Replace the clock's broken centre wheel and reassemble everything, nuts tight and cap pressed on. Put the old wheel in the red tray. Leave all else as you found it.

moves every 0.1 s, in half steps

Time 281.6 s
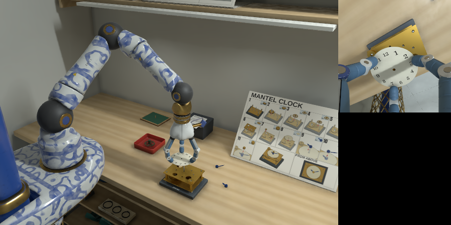C527 R513661477500600499498499400068t500459646i537519646m462520646e451557512

R513508487
hold
R500500500
hold
R500500500500498500500
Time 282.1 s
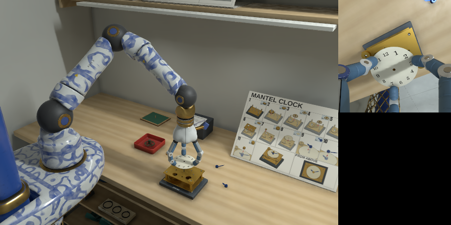C527 R515662475500600500501500400068t500459646i537519646m462520646e454558510

R500502500499496501500
R501506499497496503500
R501510499
R500510500499498501500
R500506500
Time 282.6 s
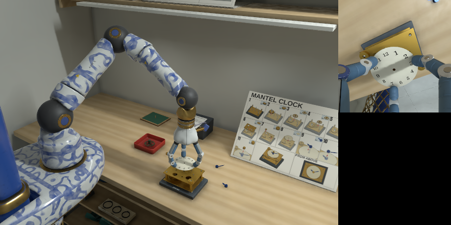C527 R515664475498600499504499400068t500459646i537519646m462520646e455559511

hold
hold
hold
R499512499
R499524499
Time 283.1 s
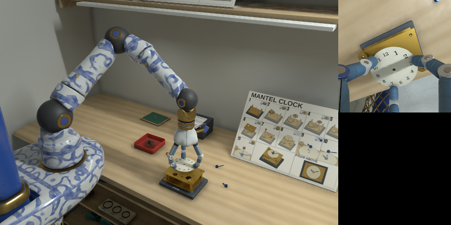C527 R515666475498600498504498400068t500459646i537519646m462520646e455560511

R500526500e510516507
R500522500
R500516500
R500512500
hold
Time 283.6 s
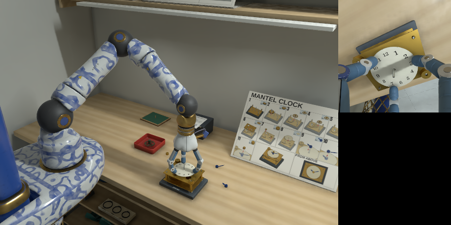C527 R515671475498600498504498400068t500459646i537519646m462520646e458563511

hold
R500500500
hold
Rt500507499i489496498m511495498
Rt500502500i496499500m504498500
Rt500499500i501500500m499500500
Rt500498500i502501500m499501500
Rt500497500m498501500
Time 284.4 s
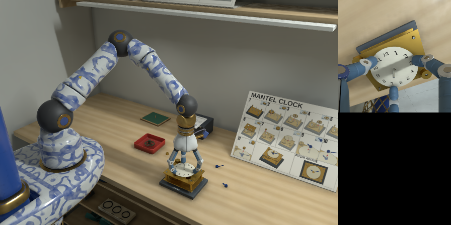C527 R515671475498600498504499400070t500458646i538520646m462520646e458563511

Rt500497500i503502500m497502500
Rt500494500i505504500m494503500
Rt500490500i507505500m493505500
hold
Rt500496500i503503500m497503500
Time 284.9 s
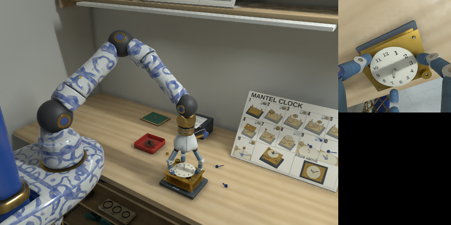C527 R515671475498600498504498400089t500447646i545525646m454525647e458563511

Rm499502500
hold
R500498500
R500486500
R500476500
R500480500
hold
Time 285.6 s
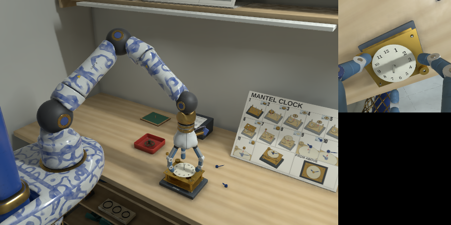C527 R515667475498600498504499400089t500447646i545526646m454526647e456562511

hold
hold
R514486500500506500500t500506500i495497500m505497500
R533474498500516500500t500512497i490494497m510494497
R555480495501526499500t500512495i489494495m510494495
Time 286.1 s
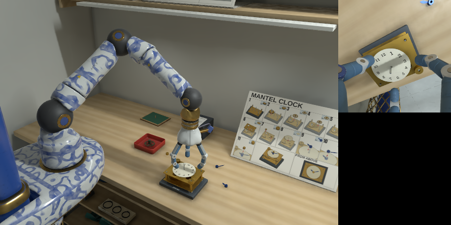C527 R518664475498600498499498400078t500453646i541523646m459524646e457562511

R575494492501532499500t500511491i490494491m510494491
R583510492500536497500t500512489i489494489m511494489
R586522492500538497500t500511492i490495492m511494492
R585532491500538497500i491495495m510495495
R585544491501538496500i492495498m508495498
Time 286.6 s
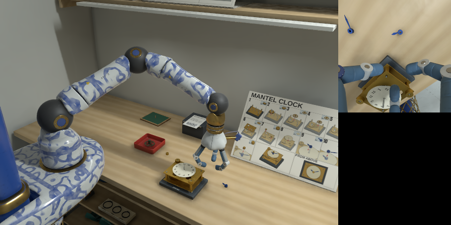C527 R542669473498600499463498407039t500472633i523514633m477514633e472577506

R579560494501534496500t500502499i495497499
R568570494501530496500t500503500i496498500m504498500e549582467
R545566497501520496500t500506500m502499500e534566477
R524554498501510496500t500503499i499500499m501500499e517540486
R508530500t500504498i496498497m504498497e507520496
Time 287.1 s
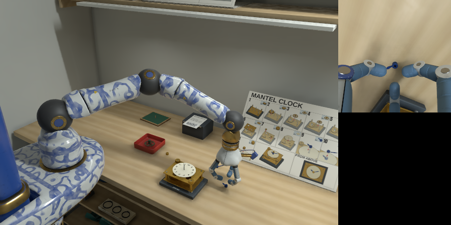C527 R555685472499600500445499416028t500477632i518511632m482511632e483595499

R501510499t500499500i500499500m501500500
Rt500502499i497498499m503498499
Rt500501501i501501502m498501502
R500502500t500502499i498499499m502499499
R500514500500498500500t500501501i502501501m498501501
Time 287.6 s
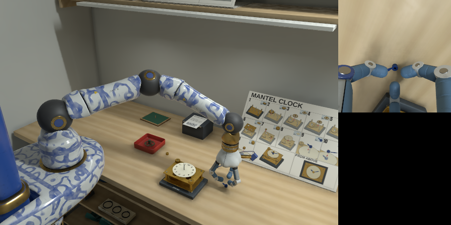C527 R555686472500600500446500416023t500479632i516510632m484510632e483596499

R500526500
R501532499500498500500t500500501
R500530500
R500516500
R500506500
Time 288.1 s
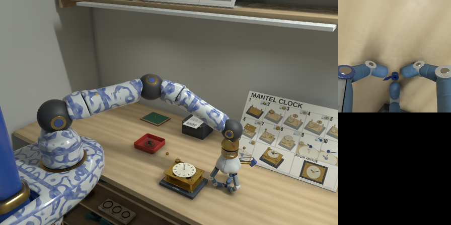C527 R555692472500600500447500415026t500479632i518510632m482511632e484599498

hold
hold
Rt500505500i496498500m504498500
hold
Ri496498500m504498500
Rt500503500i496498500m504498500
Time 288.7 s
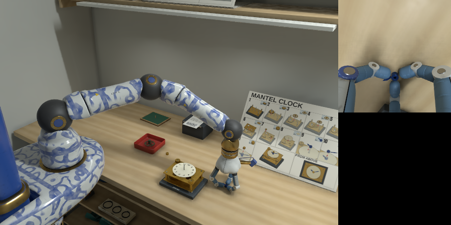C527 R555692472500600500447500415017t500484632i514508632m486509632e484599498

Rt500503500i496498500m504498500
Rt500503500i496498500m504498500
Rt500504500i496497500m504497500
hold
Rt500501499i497498498m503498498
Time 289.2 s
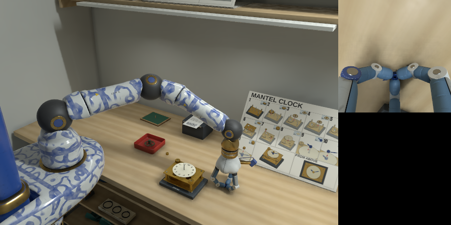C527 R555692472500600500447500415009t500488633i511506633m490506633e484599498

Rt500504496i493496494m507496494
Rt500506495i490494492m510494492
Ri491495493m509495493
hold
hold
R499488501
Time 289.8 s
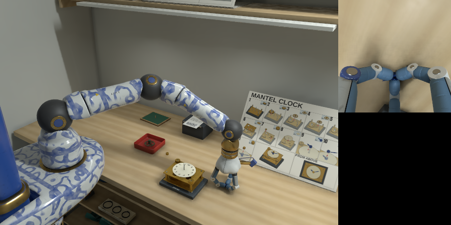C527 R555692472500600500447500415007t500488631i510505631m490505631e484600498

R496470501
R482452502
R460438503
R438432506
R422436508e450430546
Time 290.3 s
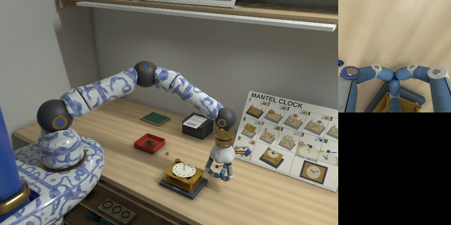C527 R547679473501600500447501415007t500488631i510505631m490505631e478587504

R414444508500498503500
R408450511
R407458509
R405466508
R419482508e446460523
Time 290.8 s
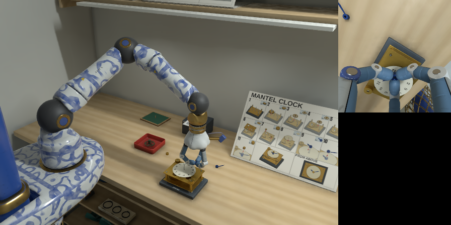C527 R523667475501600500448501415007t500488631i510505631m490505631e461568513

R441500506e465480519
R466508503e485494510
R486506500
hold
hold
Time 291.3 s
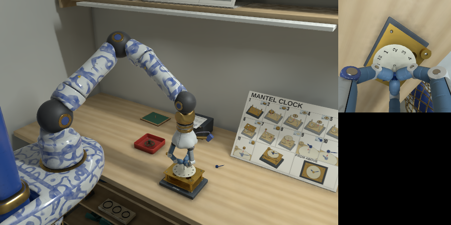C527 R515667475500600500448500415007t500488631i510505631m490505631e456565515

hold
R500504500
R501510501
R501512501
R500512500
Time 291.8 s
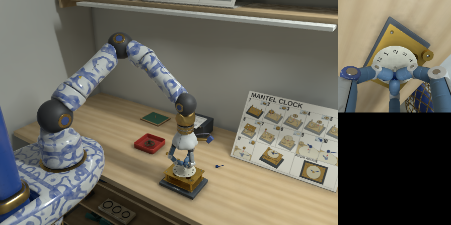C527 R515669475500600500448500415007t500488631i510506631m490506631e457566516

hold
hold
hold
R500510500
R500520500
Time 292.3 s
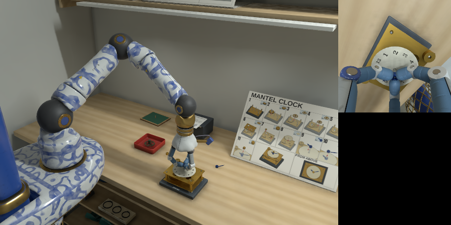C527 R515672475500600500448500415007t500488631i510506631m490505631e457567516

R500520500
R500514500
hold
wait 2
Rt500503498i495498497m505498497
Rt500501500i499500500m501500500
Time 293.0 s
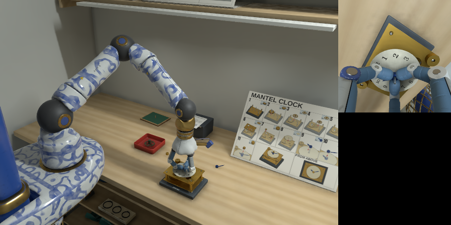C527 R515674475500600500448500415007t500488631i510506631m490506631e459568516

Rt500499500i501500500m499500500
Rt500498500i501501500m499501500
Rt500497499i502501499m498501499
Rt500497499i502501499m498501499
Rt500494500i506503500m494504500
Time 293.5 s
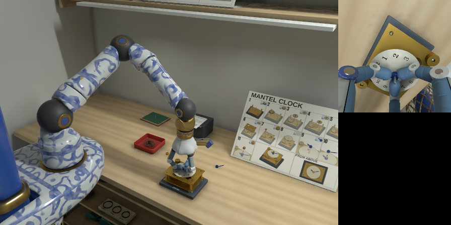C527 R515674475500600500448500415013t500485631i512507631m488507631e458568516

Rt500494501i506503501m494503501
hold
Rt500498501
R500488500m499501501
R500468500
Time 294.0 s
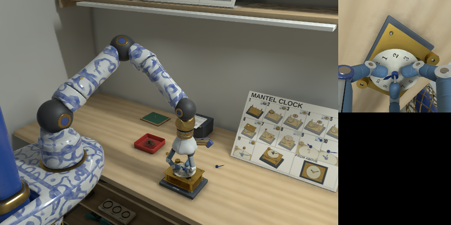C527 R515673475500600500447500415025t500479632i518510632m482510632e458568516

R514460511500494500500
R541470532500484500500
R567492549500474500500e517526505
R580516559500468500500e533546504
R585530561500466500500e544556498
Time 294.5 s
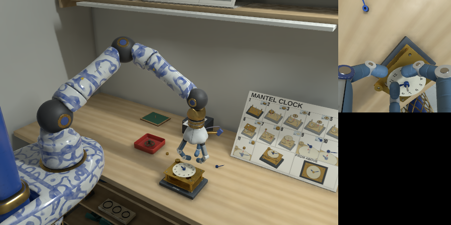C527 R527669485499600500463499407026t500479632i518510632m482510633e460572516

R584538560501466499500e545558494
R581546560501468499500e545566491
R576552557501470499500
R564552546503476497500
R543544531503484497500
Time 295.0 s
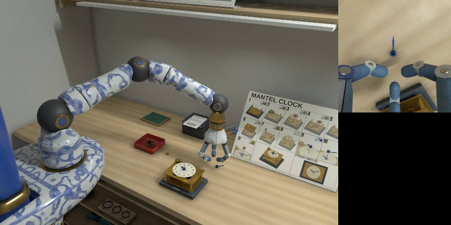C527 R547681500499600499490499400026t500479632i518510632m482510633e473589513

R523532517501490496500
R510516507
hold
hold
hold
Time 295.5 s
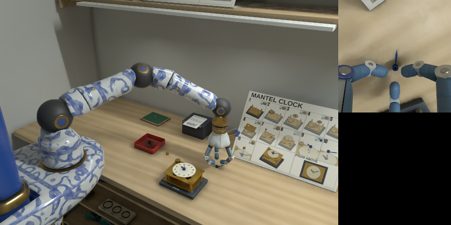C527 R550685503500600500495500400026t500479632i518510632m482510633e475593512

R500506500500504500500
R501514499500510500500
R500518497500510500500
R500520497500508500500
R500524500
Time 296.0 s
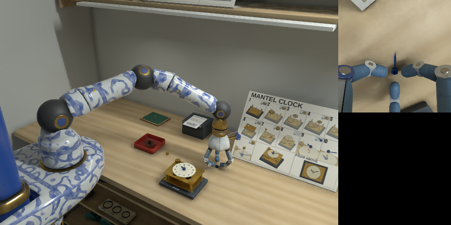C527 R550689502500600500488500401026t500479632i518510632m482510633e475596512

R500522500
R500514500
hold
hold
R500502500
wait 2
Rt500505500i496498500m504497500
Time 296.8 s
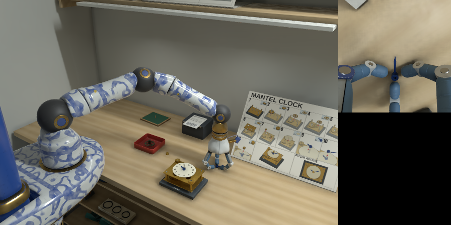C527 R550692502500600500488500401026t500479632i518510632m482510632e476598512

R500502500
Ri496498500
Rt500503500i496498500m504498500
Rt500503501i496498501m504498501
Rt500503501i496498501
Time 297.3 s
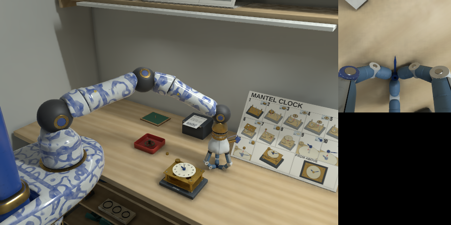C527 R550692502500600500488500401011t500486632i512507633m488507632e476598512

Rt500504500i496498500m504498500
Rt500502500i499499500m501500500
Rt500502498i496498497m504498497
Rt500504496i492496494m508496494
Rt500506495i489494492m511494492
R500502500m510495493
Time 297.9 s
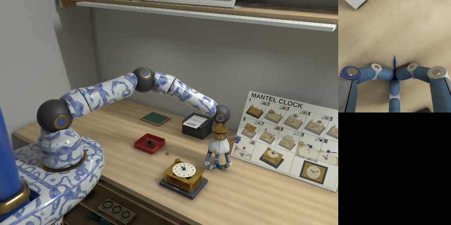C527 R550692502500600500488500401007t500488631i510505632m490505631e476598512

hold
hold
R497490497
R493472496500502500500
R479454485500508500500
R457444469500516500500
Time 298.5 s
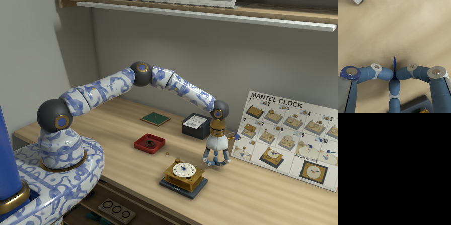C527 R547685500500600500483500401007t500488631i510505632m490505631e474592513

R442440457501522501500e462436519
R430440448501524501500
R425446446499526501500
R420450444499528501500
R422454446500528503500
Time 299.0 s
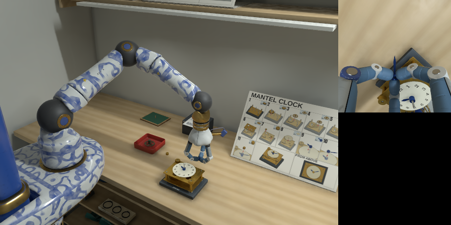C527 R528671486501600501461501408007t500488631i510505632m490505631e462574516

R422460443500528503500
R432476450499524504500
R449496464499518504500e483486503
R471504478499512501500e494500506
R487504490
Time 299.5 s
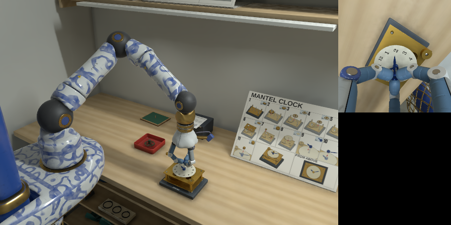C527 R515667475501600500446501416007t500488631i510505632m490505631e456565515

hold
hold
hold
R500506500
R500510500
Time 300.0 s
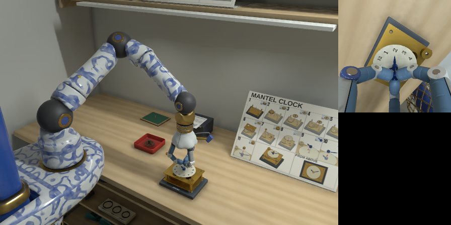C527 R515668476500600500446500416007t500488631i510505632m490505631e456565516

R501512499
R501510499
R500506500
hold
hold
hold
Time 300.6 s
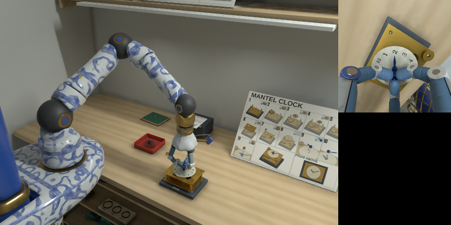C527 R515670475500600500446500416007t500488631i510505632m490505632e457566516

R500506500
R500512500
R500512500
R500510500
hold
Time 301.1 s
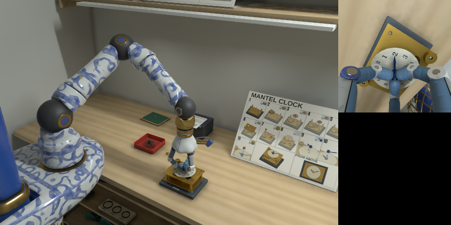C527 R515672475500600500446500416007t500488631i510505632m490505632e458568516

hold
hold
Rt500504498i491496494m509495494
Rt500502499i496498497m504498497
Rt500499500i500500501m501500500
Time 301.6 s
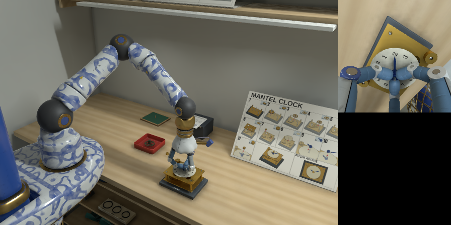C527 R515673475500600500446500416007t500488631i510505632m490505632e458568516

Ri501501500m499501500
Rt500498500i502501500m498501500
Rt500498499i502501499
Rt500496500i503502500m497502500
Rt500494500i506504500m494504500
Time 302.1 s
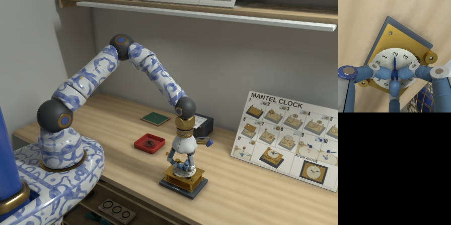C527 R515673475500600500446500416013t500485631i513507632m488507632e458568516

Rt500495501
hold
Rt500498501i502501501m498501501
R500486500
R499468501
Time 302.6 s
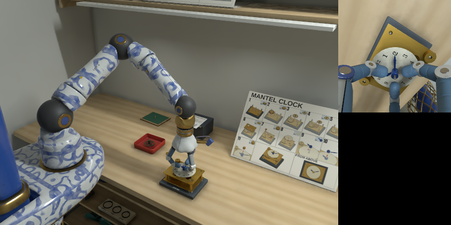C527 R515671475500600500446500416026t500479632i518510633m482510633e457567516

R492466523500492500500
R482478552500482500500
R477494578500474500500
R473508591500470500500
R470520594499468501500e454504536
